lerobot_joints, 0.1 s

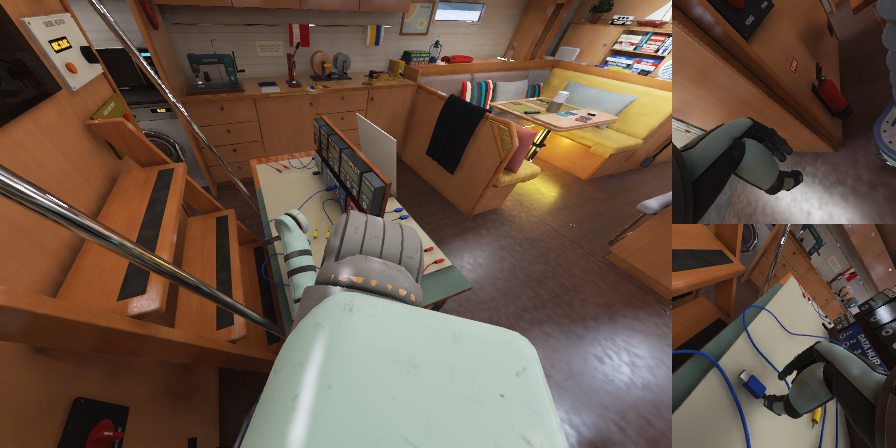R joints 11 -6 57 112 7 -89 34, 282 -547 876, -4 -2 -100, 40 -92 0, 14, tips 13 21 105, 13 59 105, 5 37 62. L joints -26 32 -26 73 7 2 18, 134 341 609, 0 -1 -100, -98 17 0, 22, tips 12 -22 104, 18 -57 105, 4 -57 105. Torso joints 352. Base. Head -75 44. Camera 28 -79 1485, 16 -69 -71, -97 -26 3
{"right_j1.pos": 11.4, "right_j2.pos": -6.3, "right_j3.pos": 57.2, "right_j4.pos": 111.7, "right_j5.pos": 6.8, "right_j6.pos": -89.1, "right_j7.pos": 33.7, "right_grip.pos": 18, "right_thumb_x.pos": 13.1, "right_thumb_y.pos": 20.7, "right_thumb_z.pos": 104.5, "right_index_x.pos": 13.2, "right_index_y.pos": 58.5, "right_index_z.pos": 105.3, "right_middle_x.pos": 5.3, "right_middle_y.pos": 36.8, "right_middle_z.pos": 62.0, "left_j1.pos": -26.5, "left_j2.pos": 31.9, "left_j3.pos": -25.7, "left_j4.pos": 73.1, "left_j5.pos": 6.5, "left_j6.pos": 1.9, "left_j7.pos": 18.1, "left_grip.pos": 28, "left_thumb_x.pos": 12.3, "left_thumb_y.pos": -21.8, "left_thumb_z.pos": 104.2, "left_index_x.pos": 17.7, "left_index_y.pos": -56.8, "left_index_z.pos": 105.1, "left_middle_x.pos": 3.5, "left_middle_y.pos": -56.9, "left_middle_z.pos": 105.5, "t1.pos": 351.7, "forward.pos": 0.0, "left.pos": 0.0, "turn_left.pos": 0.0, "pan.pos": -75.1, "tilt.pos": 44.5}

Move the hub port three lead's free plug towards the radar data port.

{"right_j1.pos": 10.8, "right_j2.pos": -5.9, "right_j3.pos": 56.0, "right_j4.pos": 110.7, "right_j5.pos": 6.3, "right_j6.pos": -88.2, "right_j7.pos": 34.8, "right_grip.pos": 18, "right_thumb_x.pos": 13.2, "right_thumb_y.pos": 20.7, "right_thumb_z.pos": 104.5, "right_index_x.pos": 13.1, "right_index_y.pos": 58.2, "right_index_z.pos": 105.3, "right_middle_x.pos": 5.2, "right_middle_y.pos": 36.2, "right_middle_z.pos": 61.4, "left_j1.pos": -26.5, "left_j2.pos": 31.9, "left_j3.pos": -25.7, "left_j4.pos": 73.0, "left_j5.pos": 6.5, "left_j6.pos": 2.0, "left_j7.pos": 18.1, "left_grip.pos": 28, "left_thumb_x.pos": 12.4, "left_thumb_y.pos": -21.7, "left_thumb_z.pos": 104.2, "left_index_x.pos": 17.7, "left_index_y.pos": -57.6, "left_index_z.pos": 105.3, "left_middle_x.pos": 3.5, "left_middle_y.pos": -56.9, "left_middle_z.pos": 105.5, "t1.pos": 351.8, "forward.pos": 0.3, "left.pos": 0.0, "turn_left.pos": 0.0, "pan.pos": -75.0, "tilt.pos": 44.5}
